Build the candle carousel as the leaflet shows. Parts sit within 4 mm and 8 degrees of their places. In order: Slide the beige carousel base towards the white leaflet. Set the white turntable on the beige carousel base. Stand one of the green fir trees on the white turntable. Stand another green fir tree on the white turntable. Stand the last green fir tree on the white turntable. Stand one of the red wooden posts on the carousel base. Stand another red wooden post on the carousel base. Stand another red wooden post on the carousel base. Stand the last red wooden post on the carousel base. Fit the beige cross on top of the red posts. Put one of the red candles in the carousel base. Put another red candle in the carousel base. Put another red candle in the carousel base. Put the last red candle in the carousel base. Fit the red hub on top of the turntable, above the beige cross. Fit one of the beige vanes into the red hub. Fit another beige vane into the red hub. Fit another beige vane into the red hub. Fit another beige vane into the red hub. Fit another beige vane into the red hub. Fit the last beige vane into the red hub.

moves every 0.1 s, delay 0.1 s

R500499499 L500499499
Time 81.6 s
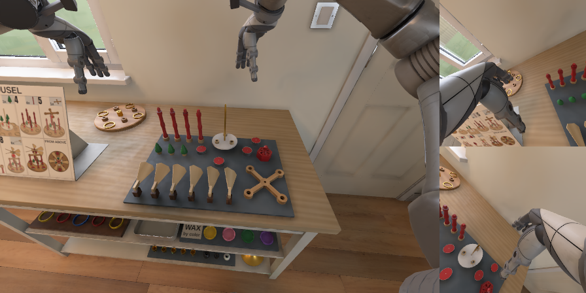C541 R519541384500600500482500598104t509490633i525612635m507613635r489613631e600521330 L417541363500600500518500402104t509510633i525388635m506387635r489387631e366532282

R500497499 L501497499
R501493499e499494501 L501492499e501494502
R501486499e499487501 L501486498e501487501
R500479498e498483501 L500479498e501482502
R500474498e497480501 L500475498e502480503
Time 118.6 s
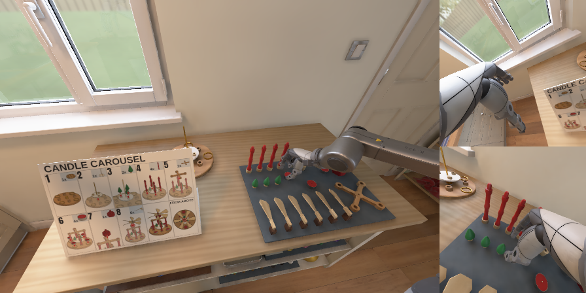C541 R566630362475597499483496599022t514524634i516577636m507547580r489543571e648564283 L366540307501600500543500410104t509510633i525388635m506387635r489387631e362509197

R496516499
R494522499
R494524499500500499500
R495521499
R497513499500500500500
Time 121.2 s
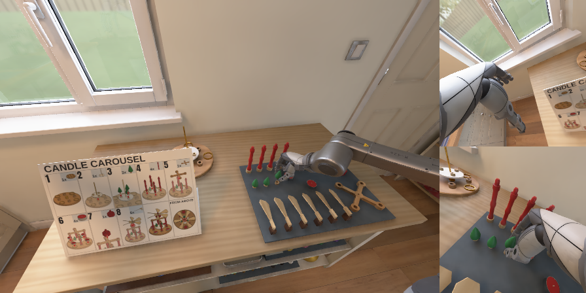C541 R561635362476597499482497598011t515531634i517567636m507547572r489544564e646570286 L366540307500600500543500410104t509510633i525388635m506387635r489387631e362509197

R465469500500494500500t501512497m500501497r500501498
R458473500500495500500t501511497
R453477499500496500500t501511497m500501499r500502499
R451482499500497500500
R451485501500498500500e466520538
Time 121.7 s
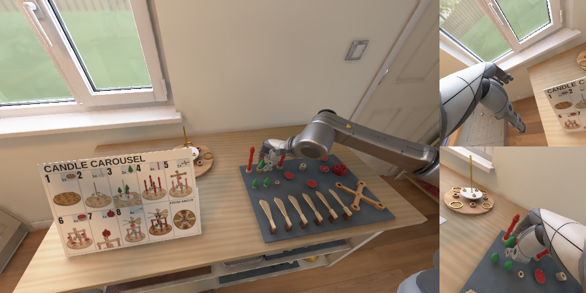C541 R539619362476597497473497596011t515531634i517567636m507548568r489546561e638572299 L366540307500600500543500410104t509510633i525388635m506387635r489387631e362509197

R452489506500498500500
R453493513500498500500
R454497519500498501500
R454499523
R456501525501499500500
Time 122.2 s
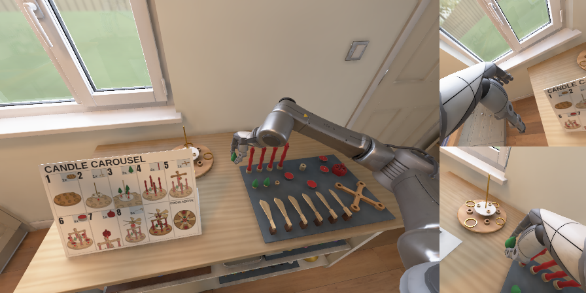C541 R512616368476597495470498595011t515531634i517567636m507548568r489547560e617581319 L366541307500600500543500410104t509510633i525388635m506387635r489387631e363509197

R456501526501499500500
R456502526501499500500
R457505525501499500500e454508519
R458510524501499501500
R459516524501499501500
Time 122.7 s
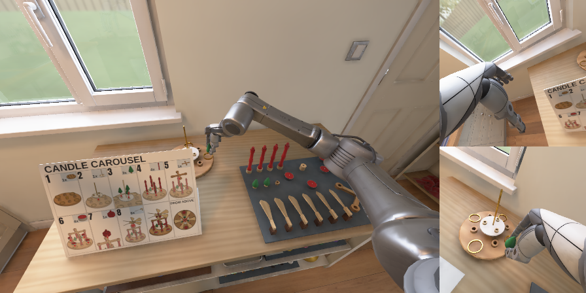C541 R487618382477597494467498594011t515531634i517567636m507548568r489547560e592584333 L366541307500600500543500410104t509510633i525388635m506387635r489387631e363509197

R464519521
R471520517501500501500
R481517512501500501500
R492512506
R499507502
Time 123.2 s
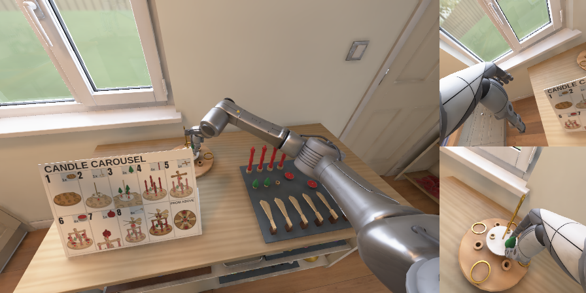C541 R471627391477597494466498594011t515531634i517567636m507548568r489547560e573587337 L367541307501600500543500410104t509510633i525388635m506387635r489387631e363509196

hold
hold
hold
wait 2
R502499500
hold
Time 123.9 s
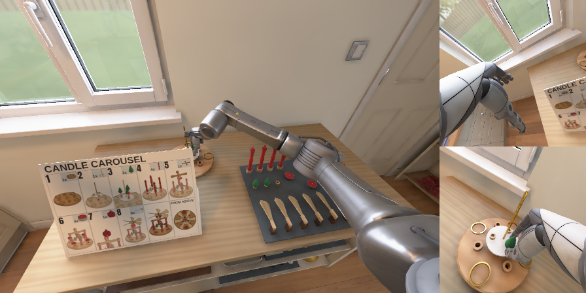C541 R470629391476597494466497594011t515531634i517567636m507548568r489547560e572588337 L366541307501600500543500410104t509510633i525388635m506387635r489387631e363509196

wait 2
R502499500
R502500501
R502501502499500501500
R502502502
R502504502
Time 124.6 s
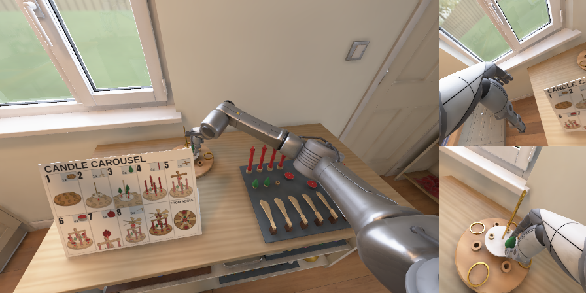C541 R471629392476597494466498594011t515531634i517567636m507548568r489547560e572588337 L366541307501600500543500410104t509510633i525388635m506387635r489387631e363509197

R502506501
R501506499
R500505498500500501500
R500502497
R500500496
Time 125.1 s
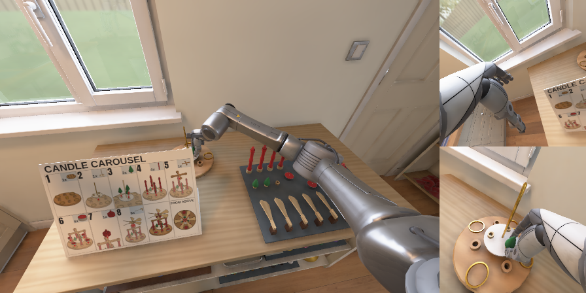C541 R471632393475597493466498594011t515531634i517567636m507548568r489547560e572590336 L366541307501600500543500410104t509510633i525388635m506387635r489387631e363509196

R500500496
hold
hold
hold
Rt501506499i500494499
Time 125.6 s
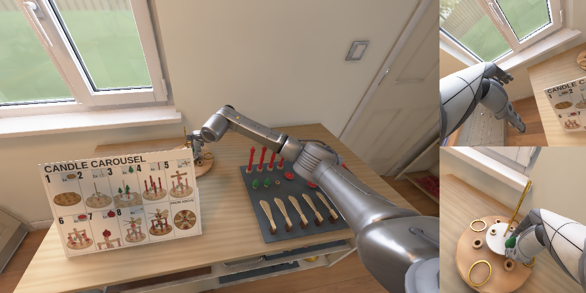C541 R470633392475597493466498594011t515531634i517567636m507548568r489547560e572590336 L366541307501600500543500410104t509510633i525388635m506387635r489387631e363509196

Rt500501500i500499500
Rt500499500i500501500
hold
Rt500499500
Rt500499500i500501500
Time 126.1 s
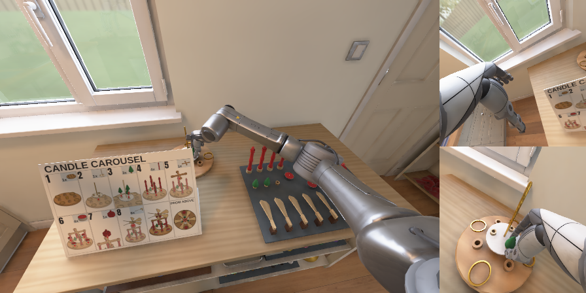C541 R470633392475597493466498594014t515529634i517569636m507548568r489547560e572590336 L366541307501600500543500410104t509510633i525388635m506387635r489387631e363509196

Rt499495500i500505500m500500501
Rt499495500i500507500m500501504r500498505
Rm500500506
Rt500499500m500500506r500499506
Rt500501500m499499506r500499506
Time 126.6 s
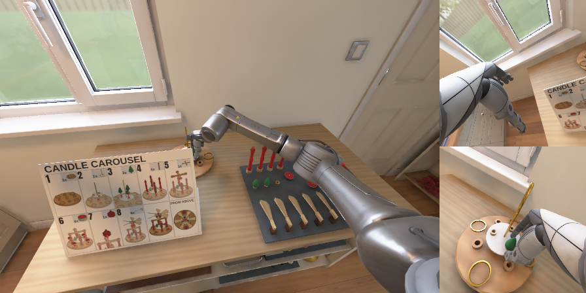C541 R470633392475597493466498594023t514524634i517576636m507548573r489545565e572590336 L366541307501600500543500410104t509510633i525388635m506387635r489387631e363509196

Rm499499505
R501496499m500499504r500499503
R501493499i499499499m500500502e498501500
R501486499m500500502
R501479499m500500501r500500501
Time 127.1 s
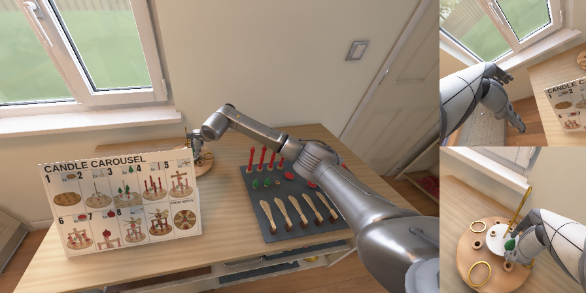C541 R470631392475597493466498594021t514525634i516576635m507547579r489544571e572590336 L366541307501600500543500410104t509510633i525388635m506387635r489387631e363509196

R505472497
R512471493
R523473489
R534477483
R542483478e539497490
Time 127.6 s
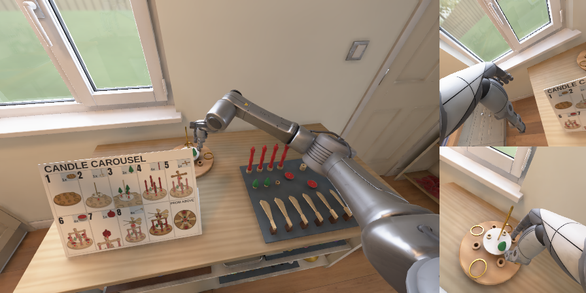C541 R477617389475597494467497594021t514525634i516576635m507547580r489544571e578584337 L367541307501600500543500410104t509510633i525388635m506387635r489387631e363509196

R547490475e543500485
R548495474500499499500e546500481
R549497473
R549499472
R549500472
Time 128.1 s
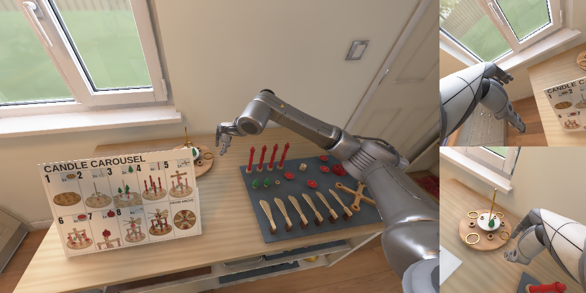C541 R502613376475597495466496594021t514525634i516576635m507547580r489544571e603582329 L366541307501600500543500410104t509510633i525388635m506387635r489387631e363509197

R550502473
R551504475
R551507477
R550511481500500500500e539490458
R549516486e534490458
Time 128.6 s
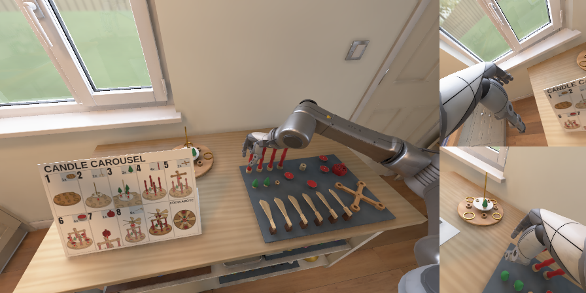C541 R529615363476597495466496594021t514525634i516576635m507547580r489544571e628577310 L366541307501600500543500410104t509510633i525388635m506387635r489387631e363509197

R548520491e530488460
R544524496
R535525499
R524521500500500499500
R512515500
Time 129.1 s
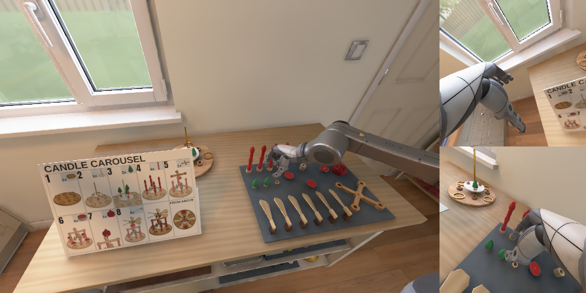C541 R552627361476597495466496594021t514525634i516576635m507547580r489544571e643571291 L366540307501600500543500410104t509510633i525388635m506387635r489387631e362509197

R505508500
hold
hold
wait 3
R499500499
hold
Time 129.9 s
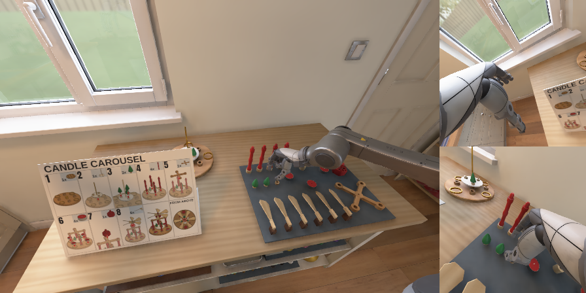C541 R554630361476597495466497594021t514525634i516576635m507547580r489544571e644572289 L366540307501600500543500410104t509510633i525388635m506387635r489387631e362509197

R499499499
hold
hold
R499503499t500499500i500501500
R498508498
R496516498
